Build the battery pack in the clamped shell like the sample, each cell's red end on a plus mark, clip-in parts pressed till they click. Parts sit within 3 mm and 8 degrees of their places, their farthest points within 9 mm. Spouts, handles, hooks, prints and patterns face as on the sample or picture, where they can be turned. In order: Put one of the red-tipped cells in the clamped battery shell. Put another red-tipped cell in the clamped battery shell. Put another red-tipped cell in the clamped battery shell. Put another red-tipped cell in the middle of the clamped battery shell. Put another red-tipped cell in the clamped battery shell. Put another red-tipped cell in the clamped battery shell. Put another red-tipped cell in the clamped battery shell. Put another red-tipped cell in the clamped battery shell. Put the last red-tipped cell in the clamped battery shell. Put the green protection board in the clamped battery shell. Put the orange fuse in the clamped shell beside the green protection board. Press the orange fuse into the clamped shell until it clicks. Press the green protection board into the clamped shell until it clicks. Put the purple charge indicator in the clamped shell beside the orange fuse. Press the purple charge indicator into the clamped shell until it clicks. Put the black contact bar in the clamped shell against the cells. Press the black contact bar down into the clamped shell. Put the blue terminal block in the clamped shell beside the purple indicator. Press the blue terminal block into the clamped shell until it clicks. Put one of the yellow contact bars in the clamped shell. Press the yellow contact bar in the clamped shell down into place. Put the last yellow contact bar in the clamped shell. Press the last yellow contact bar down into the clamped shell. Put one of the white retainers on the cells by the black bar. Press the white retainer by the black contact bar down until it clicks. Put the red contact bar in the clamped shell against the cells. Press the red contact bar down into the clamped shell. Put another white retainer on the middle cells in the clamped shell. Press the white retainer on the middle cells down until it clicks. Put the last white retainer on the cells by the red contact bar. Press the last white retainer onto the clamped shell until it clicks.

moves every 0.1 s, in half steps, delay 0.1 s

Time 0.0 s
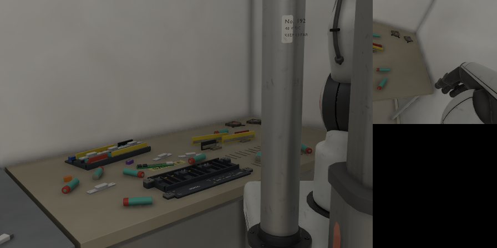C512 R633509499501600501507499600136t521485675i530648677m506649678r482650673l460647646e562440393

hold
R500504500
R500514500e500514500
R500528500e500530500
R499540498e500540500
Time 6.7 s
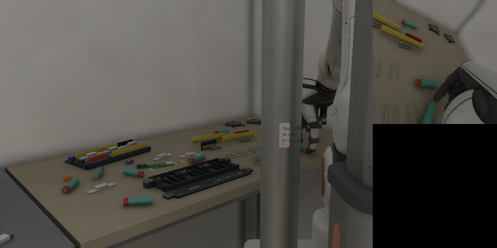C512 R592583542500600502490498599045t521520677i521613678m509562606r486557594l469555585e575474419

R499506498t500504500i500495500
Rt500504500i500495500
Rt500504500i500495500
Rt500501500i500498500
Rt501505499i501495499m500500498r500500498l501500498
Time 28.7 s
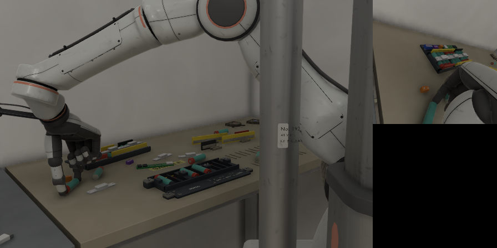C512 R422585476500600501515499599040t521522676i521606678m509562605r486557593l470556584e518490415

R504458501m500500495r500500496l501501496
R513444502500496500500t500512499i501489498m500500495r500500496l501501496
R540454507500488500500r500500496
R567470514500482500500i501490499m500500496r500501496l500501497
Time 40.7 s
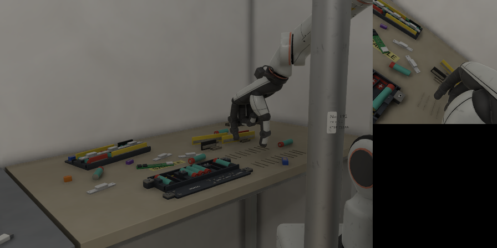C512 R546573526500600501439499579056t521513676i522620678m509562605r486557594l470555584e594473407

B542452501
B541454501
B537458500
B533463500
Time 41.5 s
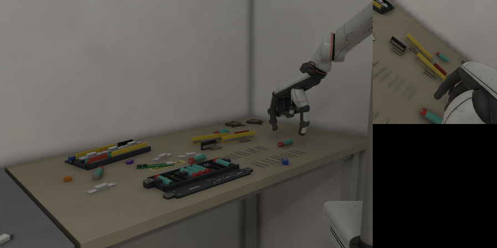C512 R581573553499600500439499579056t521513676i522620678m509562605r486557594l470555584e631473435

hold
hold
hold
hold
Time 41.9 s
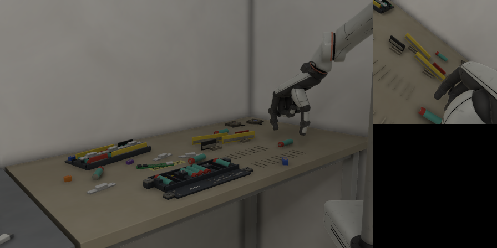C512 R581573553500600501439499579056t521513676i522620678m509562605r486557594l470555584e632473436

R498498499500498500500
R493496496500494500500
R481494491500486500500
R469494486500478500500
R458498483501472502500
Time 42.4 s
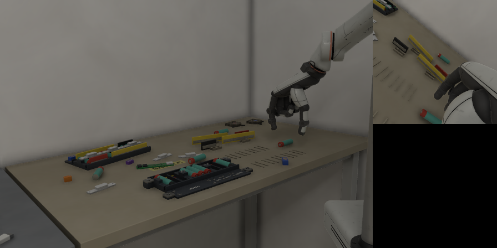C512 R578572552500600501434499575056t521513676i522620678m509562605r486557594l470555584e632473437

R450500479501466502500
R448500478499464502500
R446498478499464502500
R446498478499464502500
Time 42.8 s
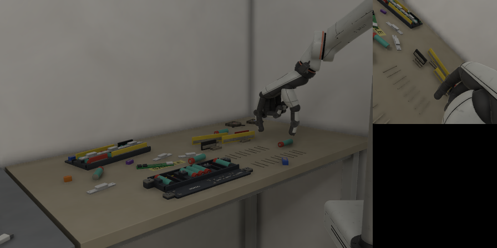C512 R568572548500600501418499557056t521513676i522620678m509562605r486557594l470555584e631472442

R448498478499464502500
R450500479499466502500
R448498480499466502500
R448498480499464502500
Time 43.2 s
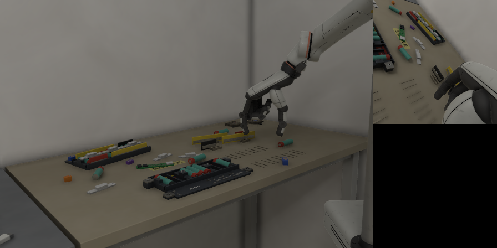C512 R556572544500600501406499533056t521513676i522620678m509562605r486557594l470555584e628472448

R448500478499464502500
R448500478499464502500
R448498478499464502500
R448498478499464502500
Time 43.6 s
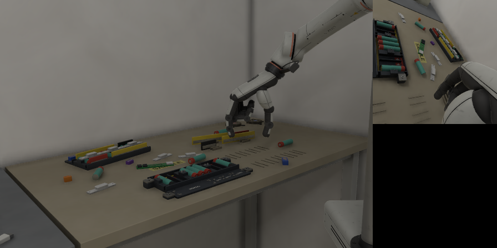C512 R544572539499600501400499506056t521513676i522620678m509562605r486557594l470555584e624473456

R450498479499466502500
R450500479499466502500
R448500480499464502500
R448498480501466502500
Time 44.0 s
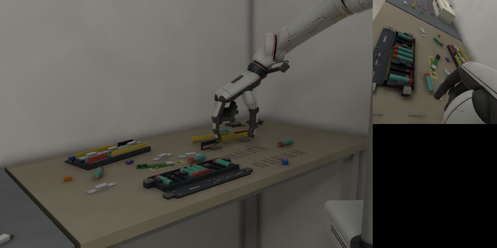C512 R532572535499600500402499479056t521513676i522620678m509562605r486557594l470555584e617475465

R448498480501466502500
R450498477499466502500
R450500479498466501500
R448502480498464501500
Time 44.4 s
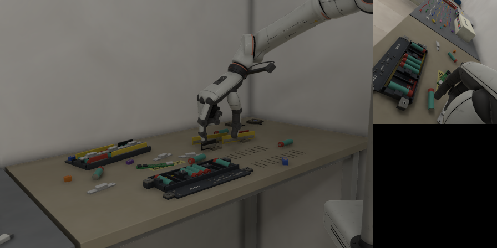C512 R520572530498600500412499453056t521513676i522620678m509562605r486557594l470555584e609478472

R448506480499466502500
R455514482499470502500
R464520483498476501500
R476514488500484500500
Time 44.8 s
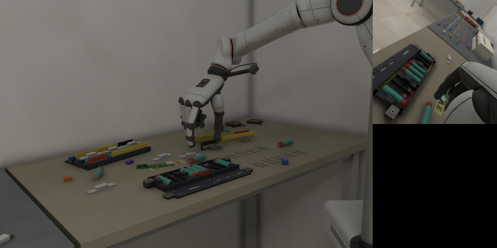C512 R508574526498600500427498432056t521513676i522620678m509562605r486557594l470555584e598484479

R490504495501492502500
R499498498
hold
hold
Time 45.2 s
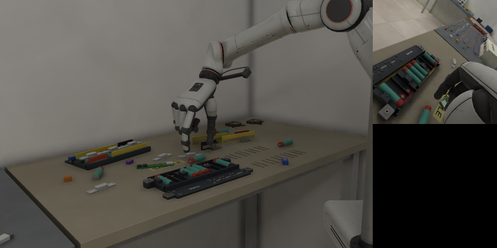C512 R505576525498600499433498426056t521513676i522620678m509562605r486557594l470555584e595487482

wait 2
R501498498
hold
R499498498
hold
R501498498
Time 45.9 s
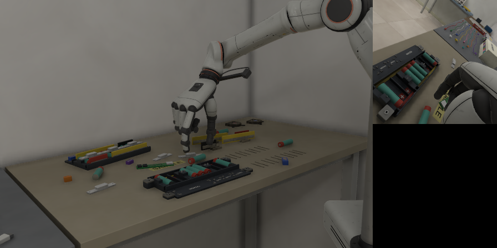C512 R505576525498600499432498426056t521513676i522620678m509562605r486557594l470555584e595487481

hold
R499506498t500505500i499496500
R497518497
R496528495t500505500i500496500
R496528495t500504500i500496500
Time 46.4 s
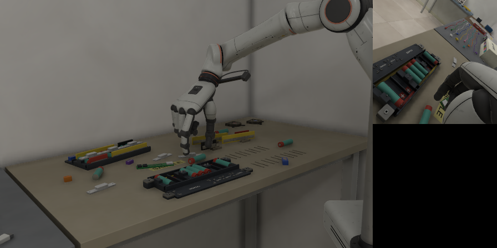C512 R504579524498600499432498426050t521517677i521616678m509562605r486557594l470555584e594487482

R499526498t500504500i500495500
R501520498t500504500i500495500
R502512499t500504500i500494500
Rt500504500i500494500
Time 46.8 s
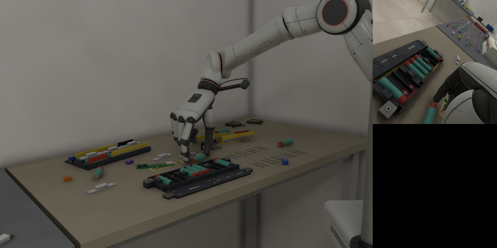C512 R503584524498600499432498426043t521522677i521611678m509562605r486557594l470555584e593488483

Rt500504500i500494500
Rt501500500i500498499
Rt501504500i501495499m500500499r500500499l501500499
Rt500508499i501491499m500500495r500500496l501501497
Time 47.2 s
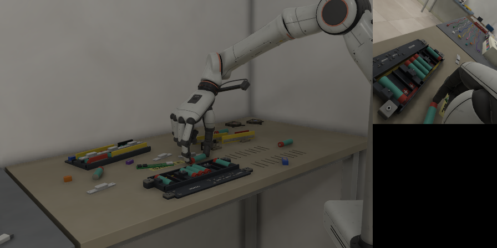C512 R503585524498600499432498426040t522523677i521607678m509562605r486557594l470555584e593488483

R501494498t500511499i501490499l501501496
R501486498m500500495r500500496l501501496
R502470499t500512499i501489499m500500496r500500496l501501496
R502454499m500500496r500500496
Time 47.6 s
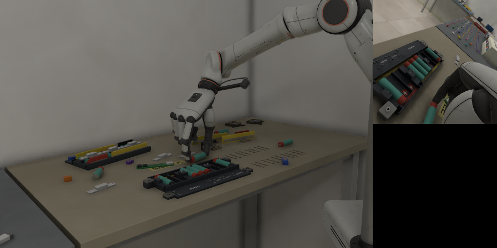C512 R503583524498600499432498426038t521524677i521606678m509562599r486557589l470556580e593488483

R501450498500502500500i501489498m500500496r500501496l500501497
R503462495500508500500t501511498m500500496r500501496l500500497
R506480492500516500500m500500496r499501496l500501497
R509494489500526500500m500500496r499501496l500501497
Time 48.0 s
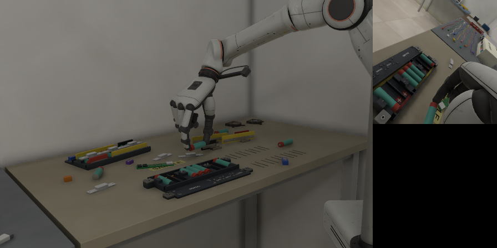C512 R504574523498600499429498430038t521524677i521606678m509562594r486558584l470557576e595486480

R510496485500532500500
R512496484500536500500t501511499m500501497r500502498l500501498
R512498484500536500500
R512498484500536500500
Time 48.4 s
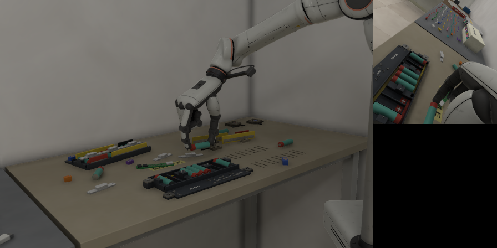C512 R506574521498600499414498450039t521524676i521605678m509563590r486559580l469559573e602481474

R512498484501536502500m500501499r499502499
R514496483502536501500
R514498483502536499500
R511498482500536500500
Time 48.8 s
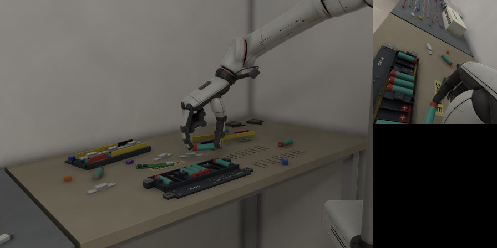C512 R508574517498600500403498475039t521524677i521605678m509564589r485561580l469559572e610476465

R510498483500534500500
R510496485502534499500
R512498484502536499500
R514498483502536499500
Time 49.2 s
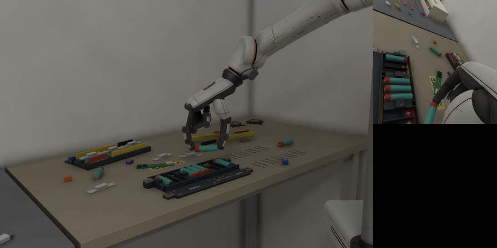C512 R510574514498600500400498503039t521524677i521605678m509564589r485561580l469559572e617474457

R512498484502536499500
R512498484500536500500
R512498484500536500500
R511498486501534498500
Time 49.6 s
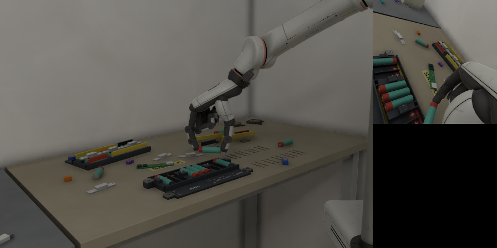C512 R512574510498600500405498530039t521524677i521605678m509564589r485561580l469559572e624472450

R511498486501534498500
R511498486500534500500
R510498485500534500500
R511498486501534498500
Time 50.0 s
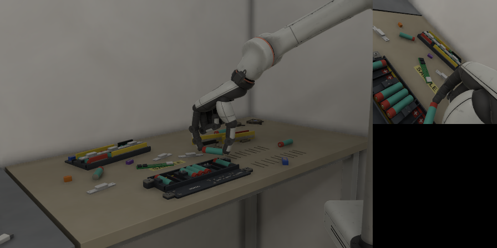C512 R514574507498600500416499554039t521524677i521605678m509564588r485561580l469559572e629472447

R511498486501536498500
R511498486500534500500
R509502489500530500500
R508512493499522498500
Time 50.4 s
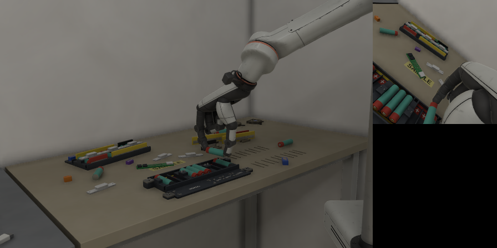C512 R516574504498600500432499574039t521524677i521605678m509564589r485561580l469559572e632472445

R505520496501512498500
R503520497
R502514499499502498500
hold
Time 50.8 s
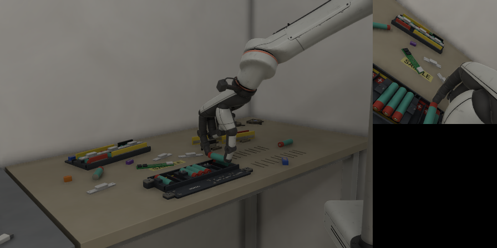C512 R517578503499600500439499579039t521524677i521605678m509564588r485561580l469559572e631472446

R502500499500500500500
hold
hold
R501506502
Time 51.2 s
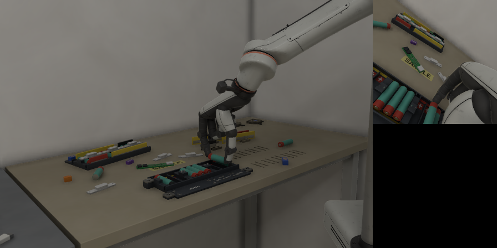C512 R517578503499600500439500579039t521524677i521605678m509564588r485561580l469559572e630472446

R501514502
R502514501
R502510501
hold
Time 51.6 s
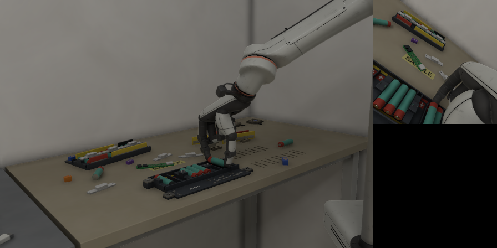C512 R517581503499600500439500579039t521524677i521605678m509564588r485561580l469559572e629472447

hold
Rt500509499i501493499
R502500499t500503500i500498500
Rt500499500i500501500
R502498499t500499500i500501500
R502490499t500498500i500501500
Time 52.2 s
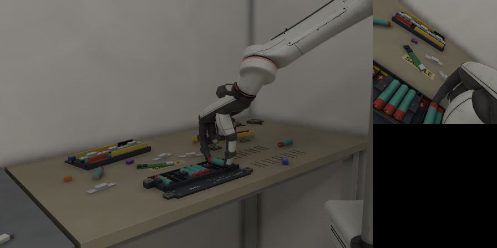C512 R517581504499600500439499579041t521523677i521606678m509564588r485561580l469559572e629472447

R502480501t500498500i500502500
R503468503500498500500t500495500i500506500m500499503r500499502l500499502
R502462508500496500500t500491500i500512500m500499508r500500505
R503472524501488498500t500493500m500499508r500499506l501497507
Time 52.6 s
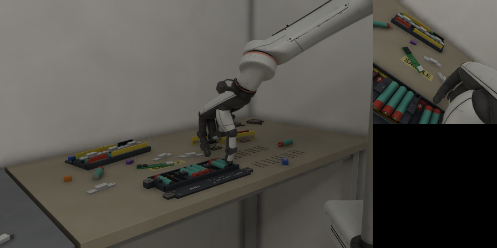C512 R517577504499600500438499579045t521520677i521609678m509564589r485561580l469559573e630472446

R506490542503480497500m500500509r500499504l501499504
R507498558503474497500m500500508r501496506l502497505
R510498570505470496500m500499507r500497505l501498504
R511498572507470496500r500498505l501498504
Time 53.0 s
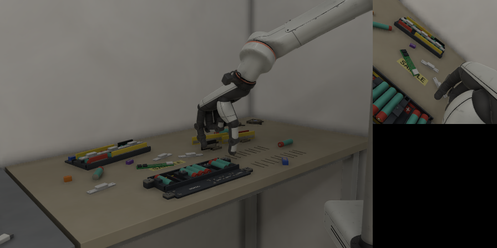C512 R518574512502600502428500570056t521513677i521619678m509563601r486559587l469556579e630472446

R511500568507470496500r500500503
R508498564508470498500m500500501r500500503l500501502
R510498564508472498500
R511498566508470500500l500501502
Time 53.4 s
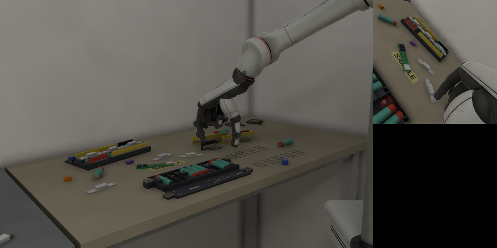C512 R520574528504600507414500551056t521513677i521619678m509562605r486557592l470554583e624472450

R509500566508470500500
R509500568508470500500
R512500569508468500500
R514500575510466499500
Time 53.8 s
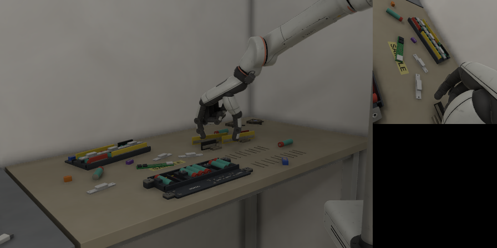C512 R522574543503599514405498530056t521513677i521619678m509562605r486557594l469555585e619473458

R512500578510464499500
R512500576508466500500
R512498578509466502500
R514500575509466502500
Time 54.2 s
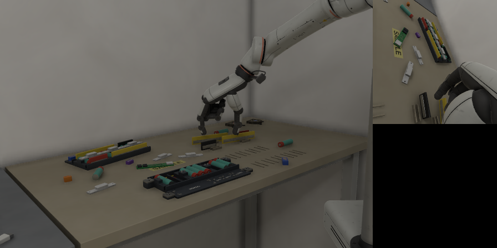C512 R524574560499598521400498504056t521513677i521619678m509562605r486557594l469555585e613477470

R514500577509466502500
R514500577509466502500
R515500579509466504500
R514500577509466504500
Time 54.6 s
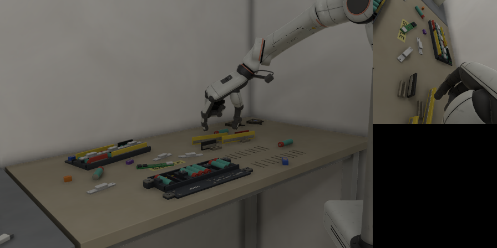C512 R527574578492596526403498477056t521513677i521619678m509562605r486557594l469555585e609483485

R512500578509466504500
R512500578507466504500
R513502573507468504500
R511504568506472505500
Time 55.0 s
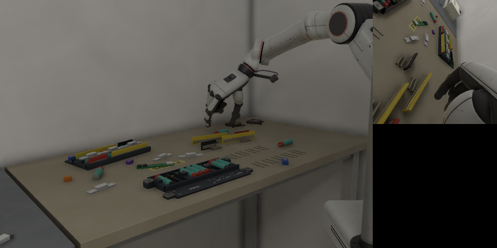C512 R529574596482594529412498452056t521513677i521619678m509562605r486557594l469555585e606496503

R509516552506478505500
R507528531503486503500
R504524513502494501500
R501514504
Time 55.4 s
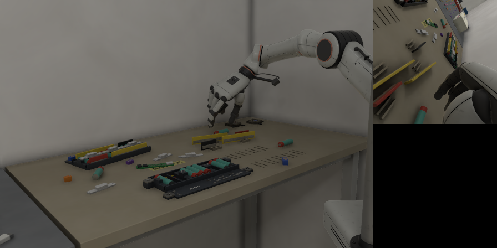C512 R531578607474593528422497437056t521513677i521619678m509562605r486557594l469555585e604512517

R499504498
hold
hold
hold
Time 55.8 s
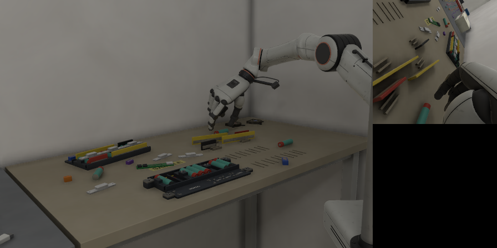C512 R530580608474592528422497437056t521513677i521619678m509562605r486557594l469555585e604513517

R503508497t500505500i500495500
R503518497502500499500
R503520497i500495500
R501512498t500504500i500495500
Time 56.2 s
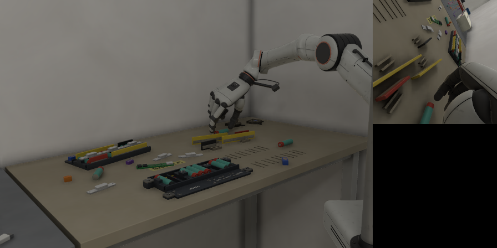C512 R531583608474592529422498437050t521517677i521615678m509562605r486557594l469555585e604512517

Rt500504500i500495500
Rt500504500i500495500
Rt500504500i500495500
Rt500504500i500495500
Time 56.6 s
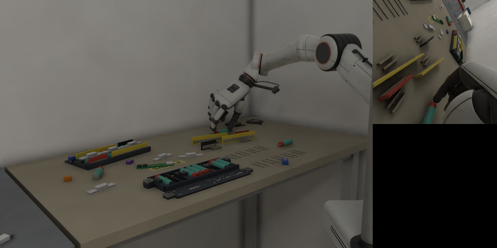C512 R531584608474592529422498437043t521521677i521609678m509562605r486557594l469555585e604512517

Rt500504500i500495500
Rt500502500i500499500
Rt500505499i501495499m500500498r500500498l501500498
Rt500509499i501492499m500499495r500500496l501501496
R501490498t500510499i501490499r500500496
